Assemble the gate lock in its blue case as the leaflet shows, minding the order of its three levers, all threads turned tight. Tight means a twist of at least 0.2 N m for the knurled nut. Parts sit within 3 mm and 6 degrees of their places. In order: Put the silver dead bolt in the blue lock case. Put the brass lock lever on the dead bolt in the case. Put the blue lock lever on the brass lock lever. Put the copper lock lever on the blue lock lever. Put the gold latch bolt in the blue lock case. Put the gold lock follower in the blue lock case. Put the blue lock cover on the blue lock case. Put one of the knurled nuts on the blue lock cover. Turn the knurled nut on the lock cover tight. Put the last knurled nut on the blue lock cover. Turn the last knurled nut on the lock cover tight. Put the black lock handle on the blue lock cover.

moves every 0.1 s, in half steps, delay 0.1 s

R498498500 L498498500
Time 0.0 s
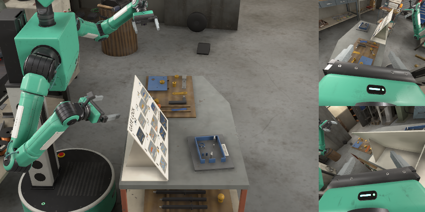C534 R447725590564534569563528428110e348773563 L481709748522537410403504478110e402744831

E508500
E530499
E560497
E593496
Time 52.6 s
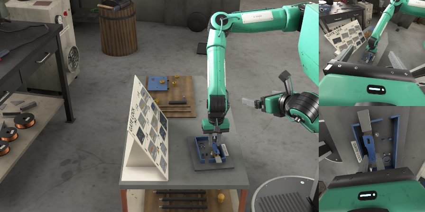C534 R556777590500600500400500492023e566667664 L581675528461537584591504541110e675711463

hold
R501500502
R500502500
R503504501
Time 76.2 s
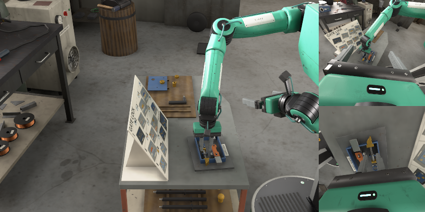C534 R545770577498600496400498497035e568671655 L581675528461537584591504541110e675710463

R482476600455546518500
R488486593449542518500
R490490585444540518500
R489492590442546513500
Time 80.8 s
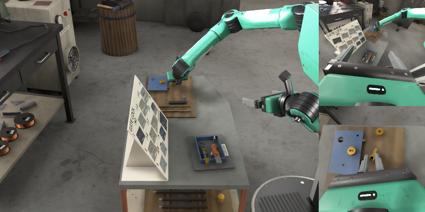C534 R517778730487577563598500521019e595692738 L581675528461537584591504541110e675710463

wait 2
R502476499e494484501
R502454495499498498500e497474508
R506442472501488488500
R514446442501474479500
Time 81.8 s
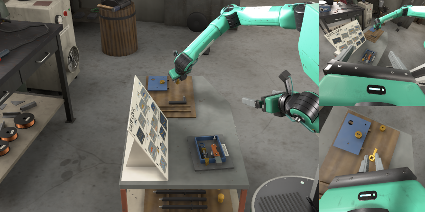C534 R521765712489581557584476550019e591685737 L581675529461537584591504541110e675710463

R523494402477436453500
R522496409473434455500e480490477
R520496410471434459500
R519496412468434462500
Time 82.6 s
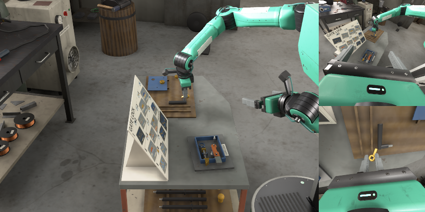C534 R529763670507599516481486597019e585684729 L581675528461537584591504541110e675710463

R518496420457432485500
R518496420454432489500
R519498417453432494500
R518496415451432500500
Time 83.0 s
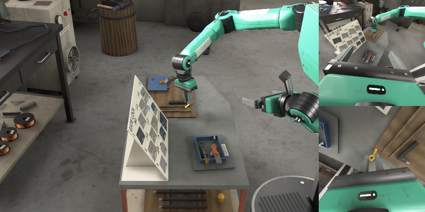C534 R533762651519598490434520573019e583688724 L581675528461537584591504541110e675710463

R519496412449432505500
R519496412449434509500
R521496407449436514500
R523498402449436518500
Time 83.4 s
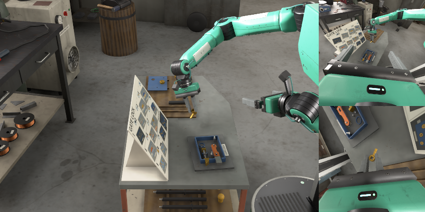C534 R537762632528590466408536519019e582695719 L581675528461537584591504541110e675710463

R525502396451438522500
R524506390452440526500
R522520396462446527500
R520534410473458527500e492530430
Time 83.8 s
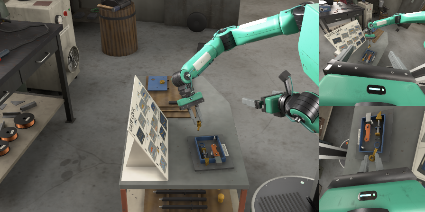C534 R542763608535579450409517463019e581705706 L581675528461537584591504541110e675710463

R515540448484476517500
R506538486
R502522504
hold
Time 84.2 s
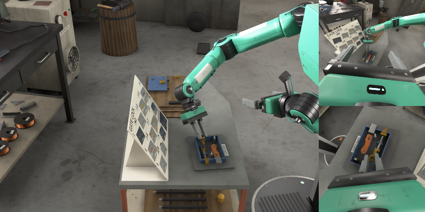C534 R544772595536577447417500444019e581711696 L581675528461537584591504541110e675710463

R501498502
hold
hold
R502502504
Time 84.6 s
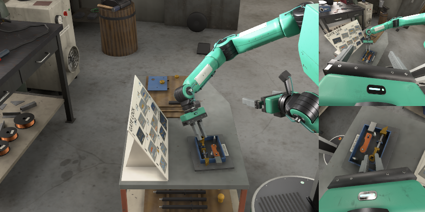C534 R544773595536577447417500444019e581711696 L581675528461537584591504541110e675710463

R502508504
R502510504
R502508504
R502508504
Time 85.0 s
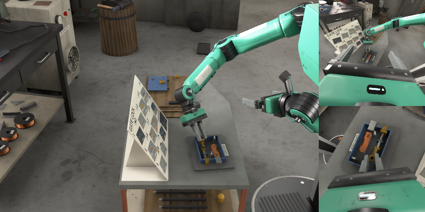C534 R544774596536577447417500444019e581712696 L581675528461537584591504541110e675710463

R502508504
R502508504
R502504504
R501502502
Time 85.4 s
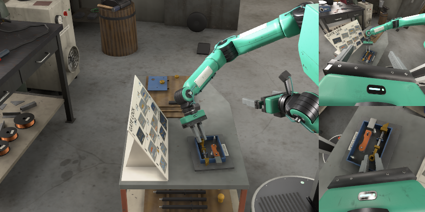C534 R544777596536577447417500444019e582713695 L581675528461537584591504541110e675710463

R501502502
R503506501
R504508503
R501498502
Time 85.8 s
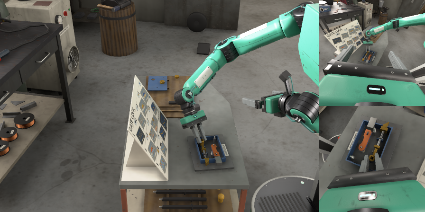C534 R544777596536577447417500444019e582713695 L581675528461537584591504541110e675710463

hold
hold
hold
hold
hold
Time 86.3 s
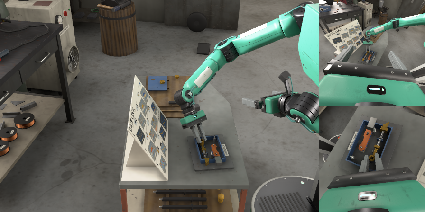C534 R544777596536577447417500444019e582713695 L581675528461537584591504541110e675710463

hold
R502496504
R502494504
hold
R503496501
R503500501
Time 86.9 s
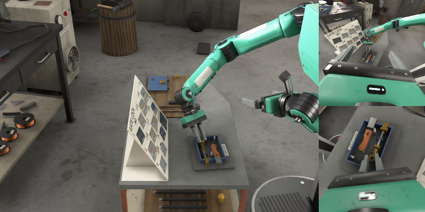C534 R544777596536577447417500444019e582713695 L581675528461537584591504541110e675710463

R504502503
R504504503
R501504502
R501508502
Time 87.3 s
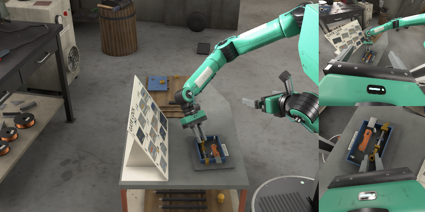C534 R544777596536577447417500444019e582713695 L581675528461537584591504541110e675710463

R501510502500500500500
R501498502
hold
hold
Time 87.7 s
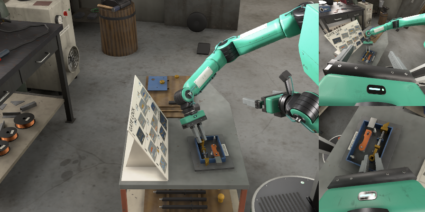C534 R544777596536576446417500444019e582713695 L581675528461537584591504541110e675710463

hold
hold
hold
hold
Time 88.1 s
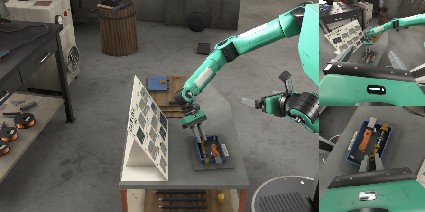C534 R544777596536576447417500444019e582713695 L581675528461537584591504541110e675710463

R503500501
R504502503
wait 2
R503504501
R502504504
hold
R504502503
hold
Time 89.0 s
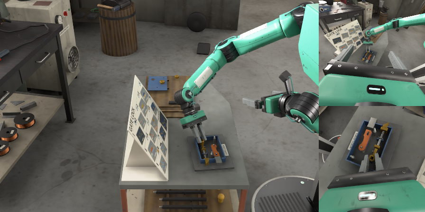C534 R544777596536576446417500444019e582714695 L581675528461537584591504541110e675710463

R504504505
R505504502
R504502500
hold
R502504499
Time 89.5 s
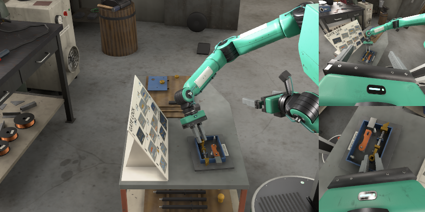C534 R544777596536576446417500444019e582713695 L581675528461537584591504541110e675710463

R500504500
hold
R499502503
R498502505
hold
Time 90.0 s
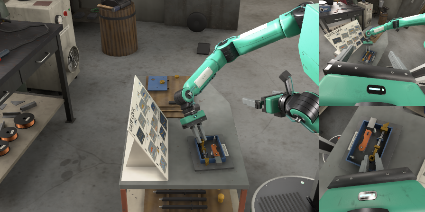C534 R544777596537576447417500444019e582713695 L581675528461537584591504541110e675710463

R499502507
R500502509
hold
R503502505
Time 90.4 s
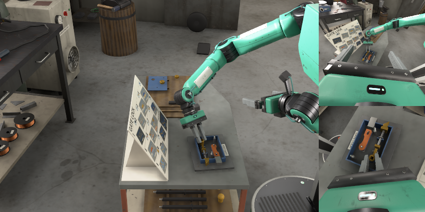C534 R544778596536576446417500444019e582714695 L581675528461537584591504541110e675710463

R502500504
R502502504
hold
R501502502
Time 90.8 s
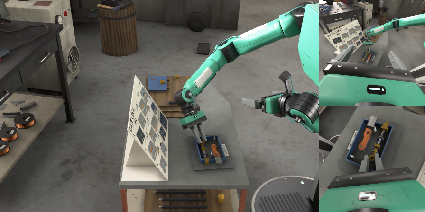C534 R544778596536576446417500444019e582714695 L581675528461537584591504541110e675710463

R501502502
R501504502498500501500
hold
R502506504500500500500
R502504504
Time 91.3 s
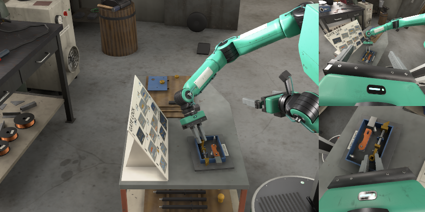C534 R544778596536576446417500444019e583714695 L581675528461537584591504541110e675710463

hold
R504504503499500498500
R503502501
R501502502
R502502504
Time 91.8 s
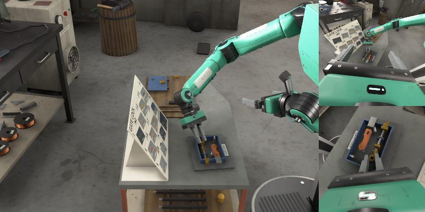C534 R544778596537575446417500444019e583714695 L581675528461537584591504541110e675710463

R504502503
hold
R504504505
hold
R508502503
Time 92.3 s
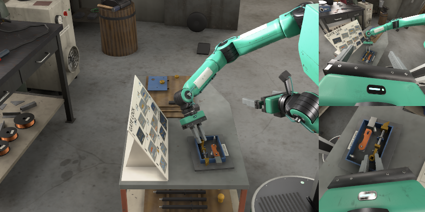C534 R544778596537575445417500444019e583714695 L581675528461537584591504541110e675710463

R507504501
hold
R504504500
hold
R504502498
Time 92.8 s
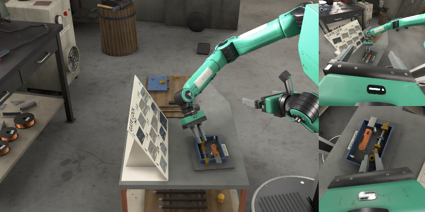C534 R544778596537575446417500444019e583714695 L581675528461537584591504541110e675710463

R502504499
R500504500
R499502503
hold
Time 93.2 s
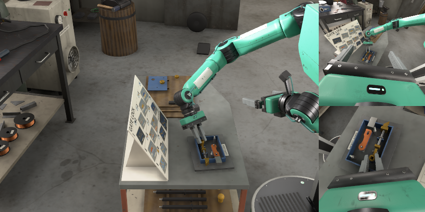C534 R544778596537575446417500444019e582714694 L581675528461537584591504541110e675710463

R498502505
R499502507
R502504508
R503502510
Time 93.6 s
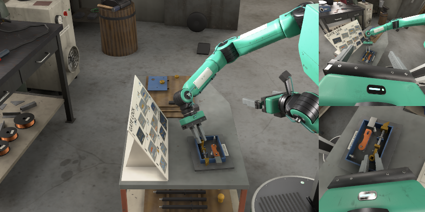C534 R544778596537575446418500443019e583714694 L581675528461537584591504541110e675710463

R501504511
R503504510
R505504511
hold
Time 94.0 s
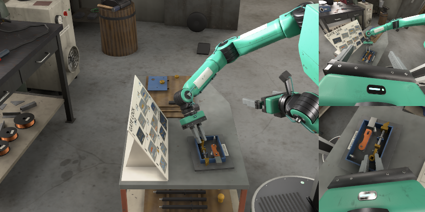C534 R544778597537575445417499444019e583715695 L581675528461537584591504541110e675710463

hold
R504504507
R504504505
R504504503504502498500
R503504501
